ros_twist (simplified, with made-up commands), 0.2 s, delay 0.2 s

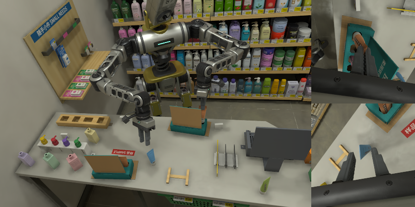R 600 -248 167, 37 -18 -91, -82 -52 -23, 33. L 484 84 163, 18 -11 -98, 83 -51 21, 2. Base. Camera 1286 -220 1027, -73 6 -68, 22 96 -15

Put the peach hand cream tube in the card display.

right_twist: {linear: {x: 0.000, y: 0.000, z: 0.000}, angular: {x: 0.00, y: 0.00, z: 0.00}}
right_gripper: {position: 0.033}
left_twist: {linear: {x: -0.006, y: -0.013, z: -0.006}, angular: {x: 0.00, y: 0.00, z: 0.00}}
left_gripper: {position: 0.004}
cmd_vel: {linear: {x: 0.000, y: 0.000}, angular: {z: 0.00}}
